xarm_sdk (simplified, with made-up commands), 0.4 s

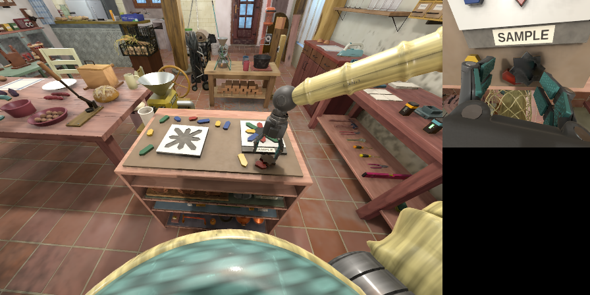R 544 -277 81, -13 13 -98, -54 -84 -4, 81. Head -9 45. Camera 130 -13 553, 70 -11 -71, -15 -99 0
arm.set_servo_cartesian([544.2, -277.5, 81.0, -177.4, 10.5, -32.2])
arm.set_gripper_position(615)
head.move(-8.7, 45.2)

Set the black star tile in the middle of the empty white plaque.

arm.set_servo_cartesian([538.1, -291.6, 76.7, -177.0, 13.4, -33.1])
arm.set_gripper_position(616)
